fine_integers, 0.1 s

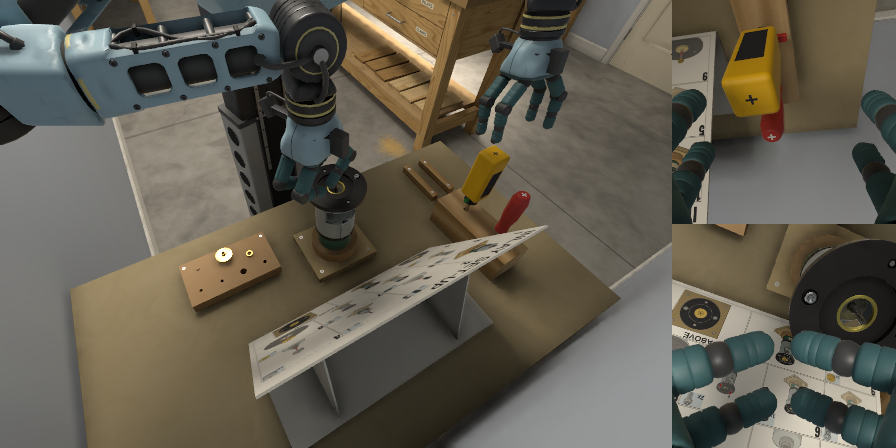R 357 -188 1063, 3 1 -100, -17 99 0, 8, tips 19 -12 109, 19 11 109, -19 11 109, -19 -12 109. L 486 146 1094, 23 -9 -97, 35 94 0, 91, tips 19 53 131, 19 -54 131, -19 -54 131, -19 54 131. Base. Camera 631 -408 1442, -43 41 -80, 67 74 2
35656,-18830,106302,-2654,30973,38,752,1855,-1241,10901,1857,1131,10887,-1857,1140,10874,-1857,-1199,10856,48584,14590,109403,5108,28477,-655,9063,1891,5324,13129,1857,-5359,13133,-1857,-5381,13129,-1857,5418,13140,0,0,0

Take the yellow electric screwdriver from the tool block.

37501,-24384,108165,-115,30369,-33,1846,1855,-1699,10924,1857,1663,10910,-1857,1746,10927,-1857,-1740,10910,48472,14038,109335,7750,28579,-732,7039,1891,4147,13133,1857,-4199,13136,-1857,-4223,13131,-1857,4351,13144,1,10,3
